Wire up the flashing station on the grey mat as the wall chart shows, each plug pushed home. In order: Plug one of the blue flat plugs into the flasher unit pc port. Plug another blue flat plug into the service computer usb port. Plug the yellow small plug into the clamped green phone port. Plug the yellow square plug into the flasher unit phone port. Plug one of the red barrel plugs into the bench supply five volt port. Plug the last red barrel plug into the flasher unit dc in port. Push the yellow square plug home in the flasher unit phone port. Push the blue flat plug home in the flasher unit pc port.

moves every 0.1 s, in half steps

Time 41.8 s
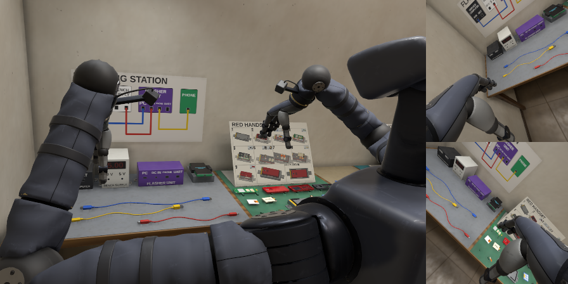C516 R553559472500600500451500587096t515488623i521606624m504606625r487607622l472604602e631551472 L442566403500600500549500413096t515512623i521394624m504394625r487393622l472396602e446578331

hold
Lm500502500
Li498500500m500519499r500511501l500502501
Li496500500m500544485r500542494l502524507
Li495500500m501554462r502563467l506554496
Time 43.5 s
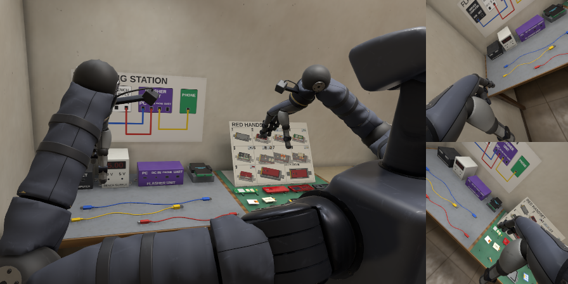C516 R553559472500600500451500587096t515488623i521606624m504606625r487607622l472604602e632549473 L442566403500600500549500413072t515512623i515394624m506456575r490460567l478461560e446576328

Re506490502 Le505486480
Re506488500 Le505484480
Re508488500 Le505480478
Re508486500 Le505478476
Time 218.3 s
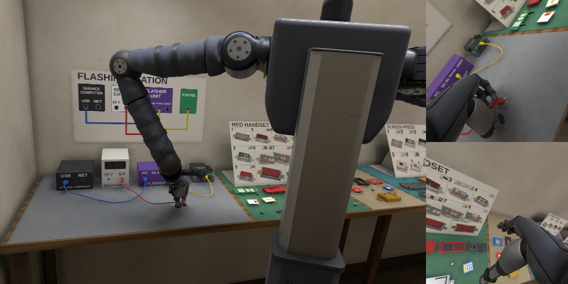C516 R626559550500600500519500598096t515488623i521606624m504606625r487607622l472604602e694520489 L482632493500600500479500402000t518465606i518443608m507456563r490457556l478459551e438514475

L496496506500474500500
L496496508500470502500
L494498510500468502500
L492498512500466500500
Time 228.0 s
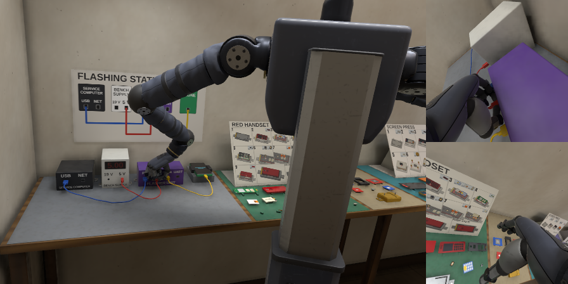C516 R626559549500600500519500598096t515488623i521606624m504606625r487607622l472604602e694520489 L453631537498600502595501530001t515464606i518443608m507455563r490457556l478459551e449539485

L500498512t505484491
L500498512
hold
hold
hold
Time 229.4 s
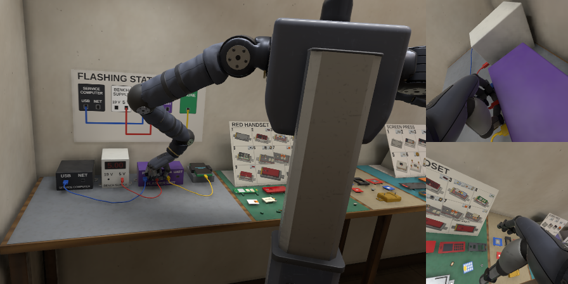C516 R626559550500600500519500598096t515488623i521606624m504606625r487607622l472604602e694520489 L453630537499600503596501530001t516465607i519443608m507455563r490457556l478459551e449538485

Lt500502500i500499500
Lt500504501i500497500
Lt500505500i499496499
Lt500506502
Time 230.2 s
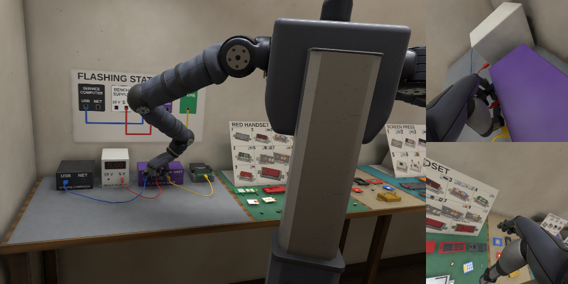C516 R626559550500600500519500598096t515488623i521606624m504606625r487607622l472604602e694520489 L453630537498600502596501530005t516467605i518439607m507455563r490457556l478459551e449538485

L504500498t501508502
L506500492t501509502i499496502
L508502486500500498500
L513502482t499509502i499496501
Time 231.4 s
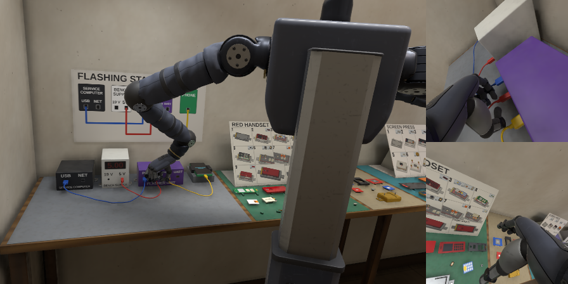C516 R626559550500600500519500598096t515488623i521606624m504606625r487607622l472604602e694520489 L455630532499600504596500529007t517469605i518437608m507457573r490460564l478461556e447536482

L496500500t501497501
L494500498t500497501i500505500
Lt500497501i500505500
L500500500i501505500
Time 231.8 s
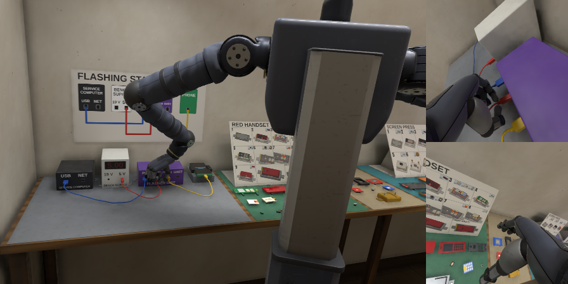C516 R626559550500600500519500598096t515488623i521606624m504606625r487607622l472604602e694520489 L454630532499600504596500530001t517466607i518443608m507457574r490460566l478461559e447536482

Lt500497500i501505500
Lt500497499i501505499
Lt500497500i500505499
Lt500501499i500501499
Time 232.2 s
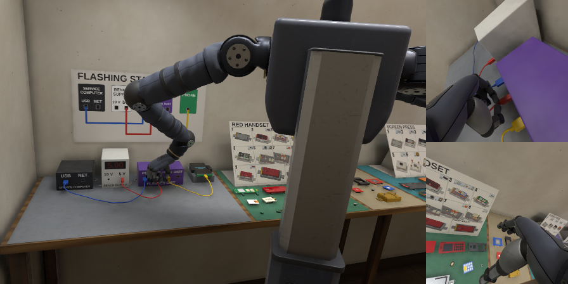C516 R626559550500600500519500598096t515488623i521606624m504606625r487607622l472604602e694520489 L454630532499600504596500530000t517464607i519447609m507457574r490460566l478461559e447536482

Lt500495497i501506496m500500499r500499498l501500499
Lt501489494i502511493m500500497r500500497l501500497
Lt502485492i503514491r500500497
Lt502489494i502510493m500500497r500500497l501500497
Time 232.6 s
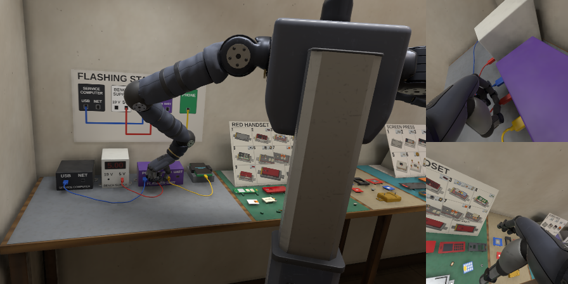C516 R626559550500600500519500598096t515488623i521606624m504606625r487607622l472604602e694520489 L454630532499600504596500529000t517462606i520449608m507457571r490460563l479461557e447536482

Lt501493496i501508495m500500497r500500497
Lt501496498i501505497m500500497l500499498
L498500504i501504498m500499498r500499499
L498500508l500499500
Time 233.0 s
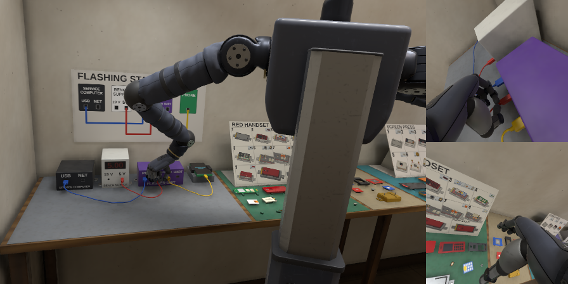C516 R626559550500600500519500598096t515488623i521606624m504606625r487607622l472604602e694520489 L454630532499600503596500529000t517463606i520449608m507456568r490460561l479460554e447536482

L498498512t501496498m500500501l500500501
L498498512r499500501
L498500512t502495498i500505497
L496500514i500506496
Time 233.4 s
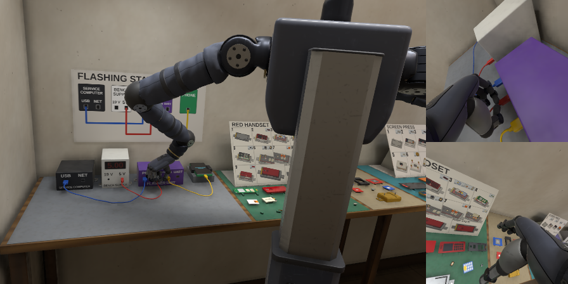C516 R626559549500600500519500598096t515488623i521606624m504606625r487607622l472604602e694520489 L454630533499600503596500530000t516463606i520449608m507456569r490460562l479460556e447536482

L496498514t502494497m500500499r500499499
L498498514t502493496i501507495l500500499
L498498516
L496498516t502492496i502509495m500500499r500500499
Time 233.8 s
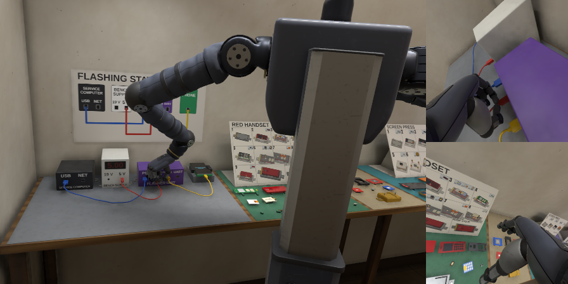C516 R626559549500600500519500598096t515488623i521606624m504606625r487607622l472604602e694520489 L454630533499600503596500530000t516463606i519448608m507456568r490459561l478460555e447537483

hold
L496498514t502491495i502510493m500500498r500499499l501500499
L496498516t502490495r500499498
Lt502489494i502511492l500499499
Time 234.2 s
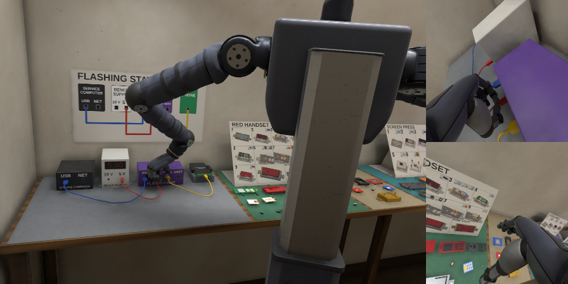C516 R626559549500600500519500598096t515488623i521606624m504606625r487607622l472604602e694520489 L454630534499600503595500530000t516463606i520448609m507456566r490458559l479460554e447537483

L498498516
Lt503488494i502512492m500499499l500499499
hold
Lt503487493i503513491m500499498r500499498l501500499
hold
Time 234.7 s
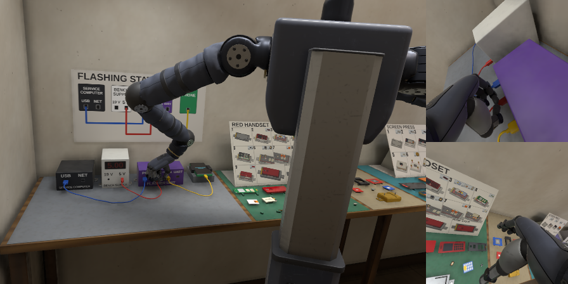C516 R626559549500600500519500598096t515488623i521606624m504606625r487607622l472604602e694520489 L454630534499600503595500530000t516463606i519448609m507455564r490457557l479459552e447537483

Lt503486492i503514490l500500499
hold
L500502504500500500500t503488493i503512491
L498500508t503496497i501502495m500500502r500501502l500500501
Lt501505501i499490499m499501507r500502507l501502506
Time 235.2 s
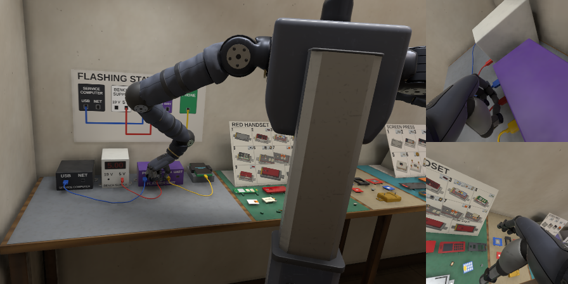C516 R626559549500600500519500598096t515488623i521606624m504606625r487607622l472604602e694520489 L454630534499600503596500530000t516462605i519447607m507455565r490458558l478459552e447537483

L500498506t501508500i498487499m499501509r500501505l500502504
L500498500t501510501i498487500
L502500494t501507501i499494501m500501503r500500502l500500502
L502496494t500503501m500500502
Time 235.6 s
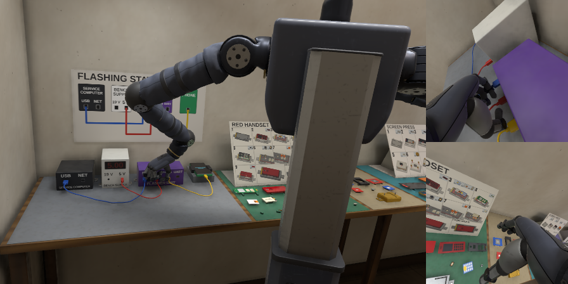C516 R626559550500600500519500598096t515488623i521606624m504606625r487607622l472604602e694520489 L454630534499600503596500529012t518472607i517433608m506457573r490459563l478461557e447537483

L500490494i500501500r500500502
L500484494t500499500r500500502l501500502
L502482494498502500500
L504478492r500501501
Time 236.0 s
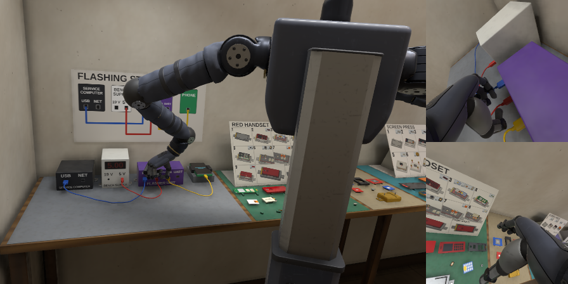C516 R626559550500600500519500598096t515488623i521606624m504606625r487607622l472604602e694520489 L454627532499600503596500529011t518472607i517434608m506456574r490459565l479461559e446534482

L504474488r500501501
L504472484498500498500
L505470480
L507470474498500500500
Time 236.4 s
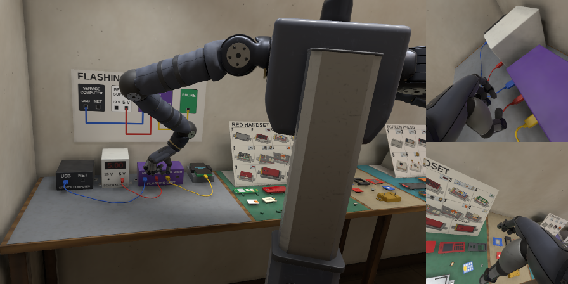C516 R626559550500600500519500598096t515488623i521606624m504606625r487607622l472604602e694520489 L456620528500600502596500529011t518471607i517434608m506456574r490460566l479461560e443528482

L507470472498500500500
L505472472
L505476476498500500500
L503482482
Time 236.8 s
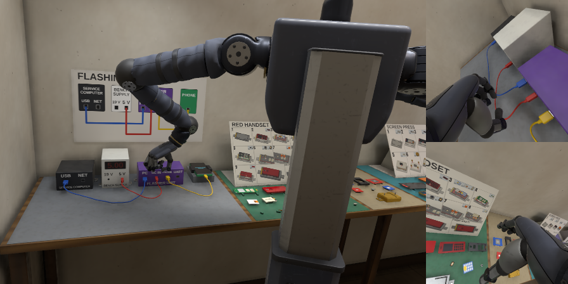C516 R626559550500600500519500598096t515488623i521606624m504606625r487607622l472604602e694520489 L457614523500600501596500529011t518471607i517434608m506456574r490460566l479461560e441520481

hold
hold
hold
L512504512t500499499i500501499
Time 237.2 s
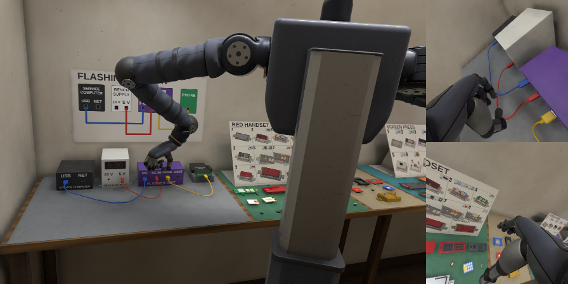C516 R626559550500600500519500598096t515488623i521606624m504606625r487607622l472604602e694520489 L457614523500600500596500529011t518471607i517434608m506456574r490460566l479461560e440519481

L521506525502500500500t500495498i501505498m500500498r500500498l500500499
L525510533t500499499i500502499m501500500r500500499l500501500
L525512535502500500500t501495498i501505498m500500498r500500498l500500499
L525516533502500500500t500501501i500500501m500500501r500500501l500500501
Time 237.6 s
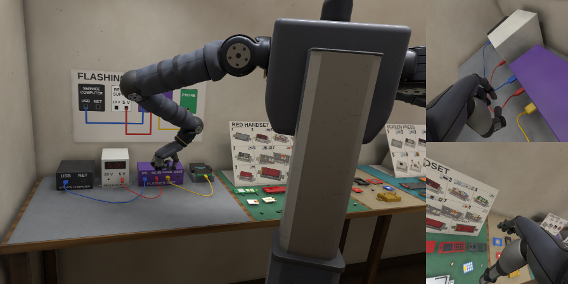C516 R626559550500600500519500598096t515488623i521606624m504606625r487607622l472604602e694520489 L462616530500600502596500529005t518467605i518438606m506457573r490460565l479461559e443528482

L523520531504498500500t500496499i500504499m500500499r500499499l500499499
L517522526t500501501i500500501m500500501r500500501l500500501
L511524520t500502501i500499501m500500501
L506528516
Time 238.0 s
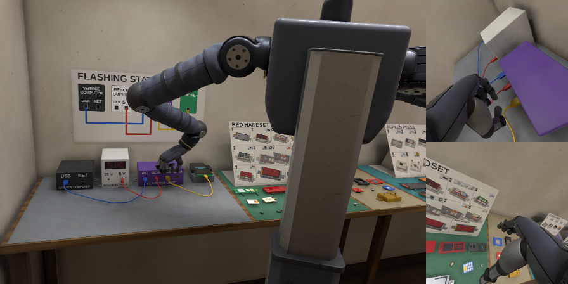C516 R626559550500600500519500598096t515488623i521606624m504606625r487607622l472604602e694520489 L466622535500600503596499530006t518468606i518438607m506457574r490460566l478461560e448537484

L504530512
L502528506
L500524502
L500518500
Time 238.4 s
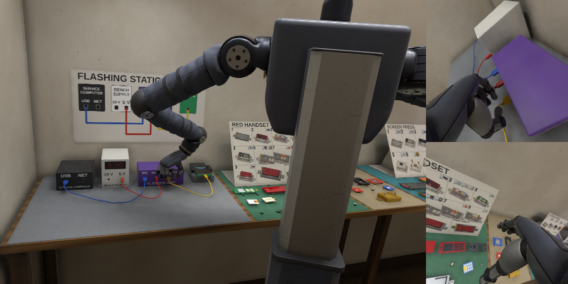C516 R626559550500600500519500598096t515488623i521606624m504606625r487607622l472604602e694520489 L466628537500600503596499530007t518469606i518437607m506457574r490460566l478461560e451542485

L500516500
L500512500
L500508500
L500504500
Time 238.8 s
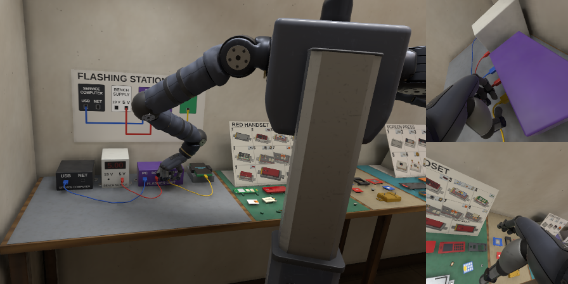C516 R626559550500600500519500598096t515488623i521606624m504606625r487607622l472604602e694520489 L466630537500600503596499530007t518469606i518437607m506457574r490460566l478461560e452544485

hold
L500500500
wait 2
L498500502t500495500i500504500
L498500504
Li501504500
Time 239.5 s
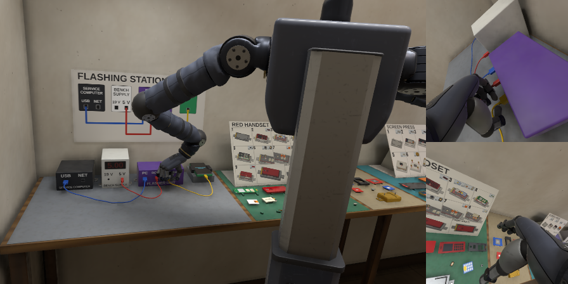C516 R626559550500600500519500598096t515488623i521606624m504606625r487607622l472604602e694520489 L466630537500600503596499529002t518465606i518440607m506457574r490460566l478461560e452544485

Li501504500
Li500504500
Lt500499500i500504500
Lt499498500i500504500
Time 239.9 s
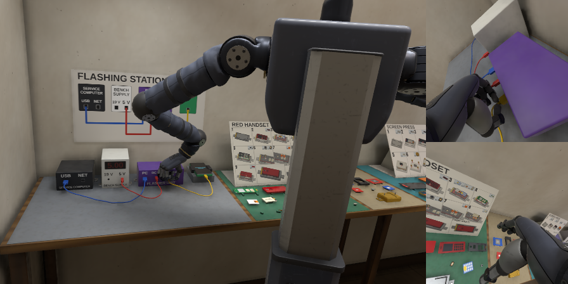C516 R626559550500600500519500598096t515488623i521606624m504606625r487607622l472604602e694520489 L466630537500600503596499529000t518464606i519445608m506457574r490460566l478461560e452544485

Lt500497500i501504500
Lt500496500i501505500
Lt500499499i500502499
Lt501496497i501505497m500500498r500500499l500500498
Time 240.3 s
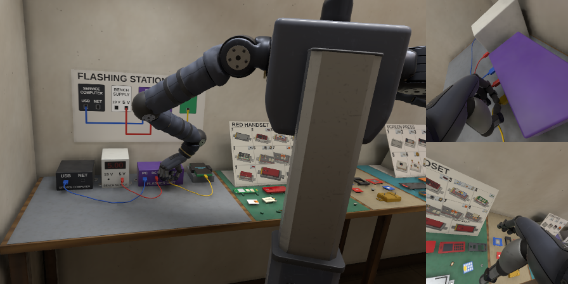C516 R626559550500600500519500598096t515488623i521606624m504606625r487607622l472604602e694520489 L466630537500600503596499529000t517462607i519447609m506457574r490460566l478461560e452544485

Lt501495498m500500497r500500497
L498500502t501495498i501505497m500500497l501500497
L496500506i501506497m500500497r500500497
L496500508t501494497i501506496m500500497r500499498l501499498
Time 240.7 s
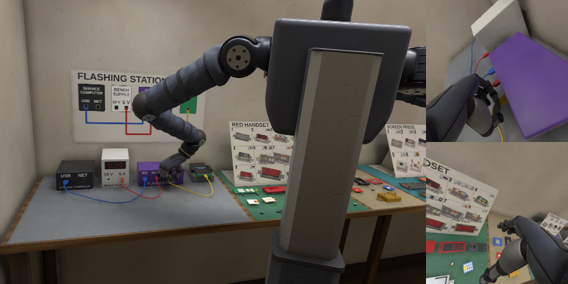C516 R626559549500600500519500598096t515488623i521606624m504606625r487607622l472604602e694520489 L465630537500600503596499529000t517462607i520447609m507457570r490460562l479461556e452544485

L496500512t501493497i500507496r500499498l500499498
Lt501493496i500507495m500499498
L496500512t502492496i501508495m500499498r499499498l500499498
L496500512
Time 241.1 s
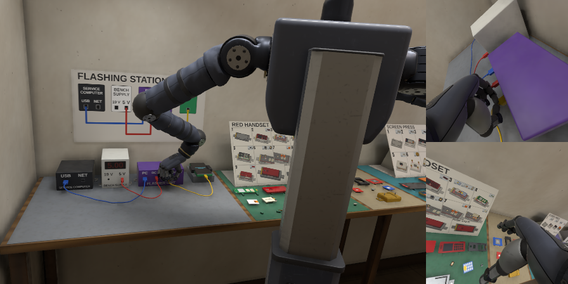C516 R626559549500600500519500598096t515488623i521606624m504606625r487607622l472604602e694520489 L465630538500600503596499530000t515461606i519447608m507456567r490459560l479459554e452544485

L496498514t503491495i502509494m500500498r500499498l500500498
hold
L496500514t504490494i502510493m500500498r500499498l500500499
hold
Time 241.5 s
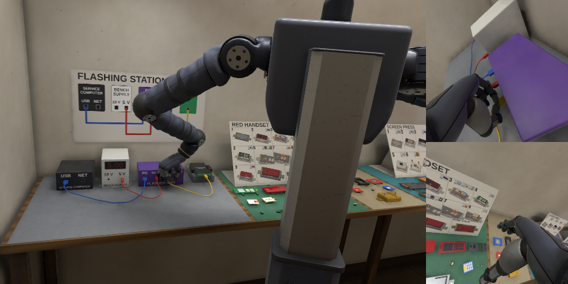C516 R626559549500600500519500598096t515488623i521606624m504606625r487607622l472604602e694520489 L465630538500600503596499530000t515461606i520447608m507456565r490458558l478459553e452544485

L498500516t504489494i502511493m500499498r499499498l500499499
hold
hold
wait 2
L500500506500500500500t504490494i502510493
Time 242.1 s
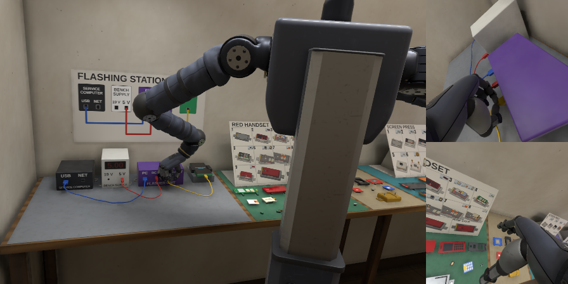C516 R626559549500600500519500598096t515488623i521606624m504606625r487607622l472604602e694520489 L465630538500600503596499530000t514461606i519447608m507455563r489457556l478458552e453544486

L500500508t504497497i501502496m500500502r501502503l501502502
L500500508t503505500i499493499m500501506r501502507l501503505
L500498506t502508501i498490500m500501507r500502508l500501504
L500498500t501509502i498490501l500500503
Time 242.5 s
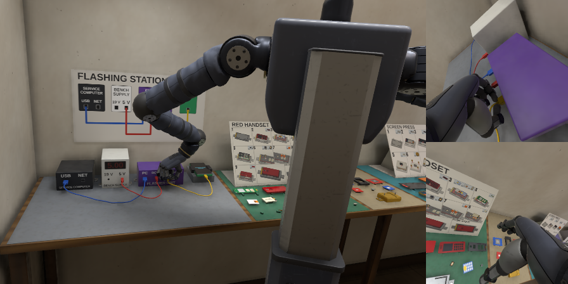C516 R626559550500600500519500598096t515488623i521606624m504606625r487607622l472604602e694520489 L465630539500600503596499530002t517465606i518441607m507456569r490460563l478461556e452544486

L502500496i499493500
L502494492t500502500i500499500m500500502r500500502l500500502
L500486492502502502500t500500499m500501504r500500501
L500482494i500502500l501500502
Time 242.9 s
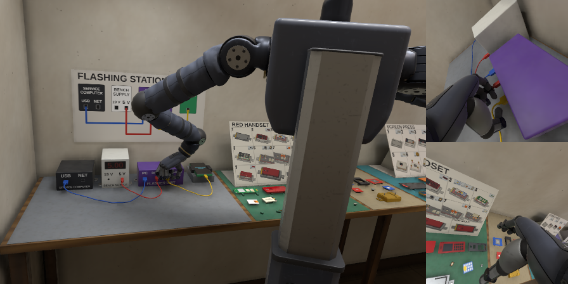C516 R626559550500600500519500598096t515488623i521606624m504606625r487607622l472604602e694520489 L465629538499600504596500529009t518470607i518436608m507456572r490460566l478461558e452543485

L500482496t500499500
L496482494
L492484492
L488486492
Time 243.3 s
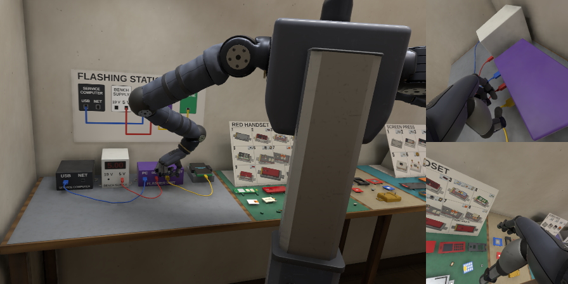C516 R626559550500600500519500598096t515488623i521606624m504606625r487607622l472604602e694520489 L464625536499600504596500529007t518469606i518437608m507457574r490460566l479461559e449540484

L486488492
L488492494
hold
hold
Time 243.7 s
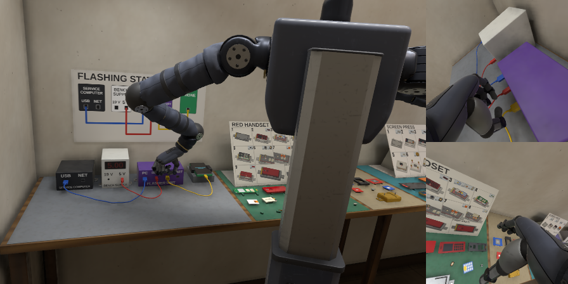C516 R626559550500600500519500598096t515488623i521606624m504606625r487607622l472604602e694520489 L462623535499600504596500529007t518469606i518437608m507457574r490460566l479461559e448537483

hold
L484498496
L468494489
L458494487
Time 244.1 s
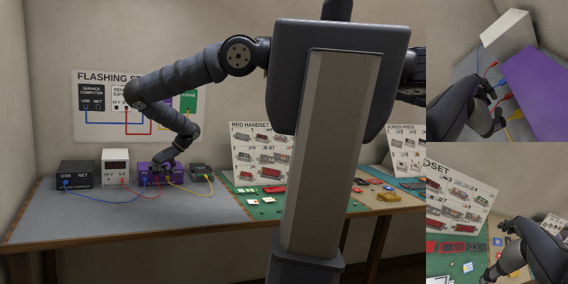C516 R626559550500600500519500598096t515488623i521606624m504606625r487607622l472604602e694520489 L458622533499600504596500529007t518469606i518437608m507457574r490460566l479461559e446534482

L456496487
L456500487
L456502489
L458510489
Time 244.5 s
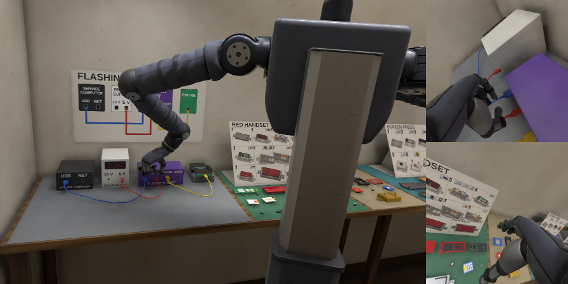C516 R626559550500600500519500598096t515488623i521606624m504606625r487607622l472604602e694520489 L448623531499600504596500529007t518469606i518437608m507457574r490460566l479461559e443527480

L464516491
L478518493
L490520498
L498520498
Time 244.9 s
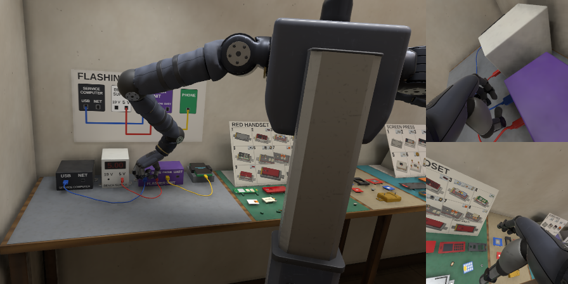C516 R626559550500600500519500598096t515488623i521606624m504606625r487607622l472604602e694520489 L444627530499600504596500529007t518469606i518437608m507457574r490460566l479461559e443528480

L500516500
L500514500
L500512500
L500506500
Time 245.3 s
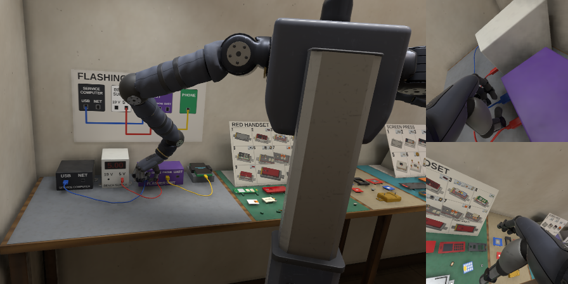C516 R626559550500600500519500598096t515488623i521606624m504606625r487607622l472604602e694520489 L444630530499600504596500529007t518469606i518437608m507457574r490460566l479461559e444531479

hold
hold
L498500500t500497500i501504500
L498500502t500496500i501505500
L498500502i501505500
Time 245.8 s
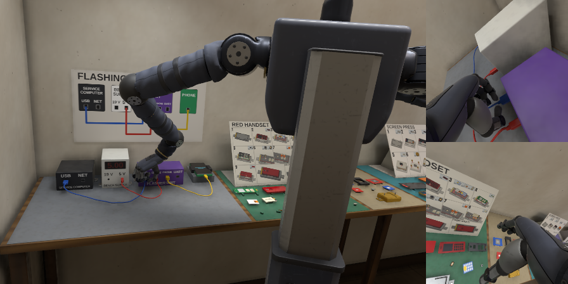C516 R626559550500600500519500598096t515488623i521606624m504606625r487607622l472604602e694520489 L443630530499600504596500529002t518466607i519441608m507457574r490460566l479461559e444531479

Lt500497500i500505500
Li500505500
Lt500498500i500505500
Lt500498500i501505500
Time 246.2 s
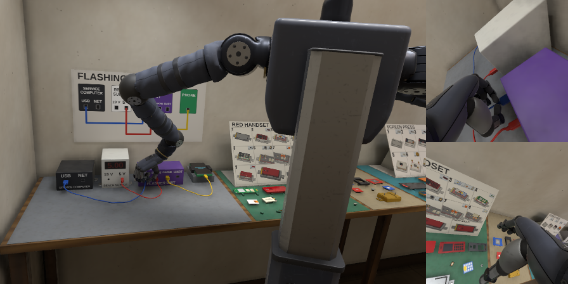C516 R626559550500600500519500598096t515488623i521606624m504606625r487607622l472604602e694520489 L443630530499600504596500529000t518463607i519446608m507457574r490460566l479461559e444531479

Lt500497500i501505499
Lt500496500i500500499
Lt500498498i500503498
Lt500495496i501506496m500500498r500500498l500500498
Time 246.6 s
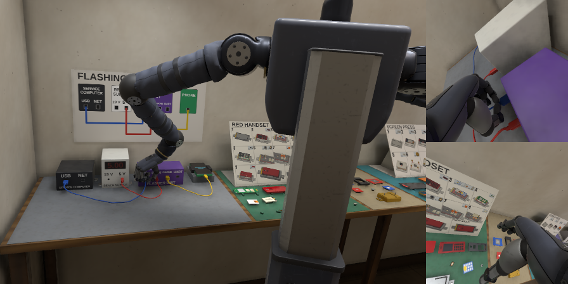C516 R626559550500600500519500598096t515488623i521606624m504606625r487607622l472604602e694520489 L443630530499600504596500529000t517462607i519447608m507457574r490460566l479461559e444531479

Li502507496m500500497r500500497
Lt501494496i502507496m500500497r500500497l500500497
L498498506t501493496i501508495m500500497r500500497
L498498512t501492496i500509495m500500497r500500497l501499498
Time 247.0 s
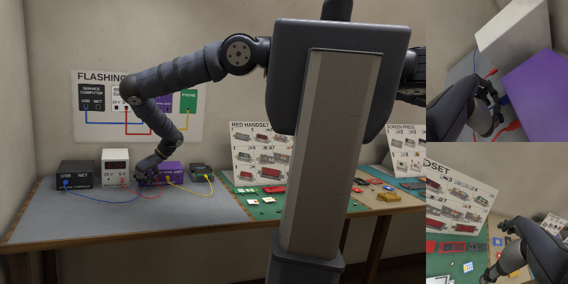C516 R626559549500600500519500598096t515488623i521606624m504606625r487607622l472604602e694520489 L443630530499600504596500529000t517462606i519448608m507457570r490460562l479460556e444531479

L498498514i500509494m500500497r500500497l501499498
hold
L498498514500500500500t502491495i500511493m500500497r500499498l500499498
hold
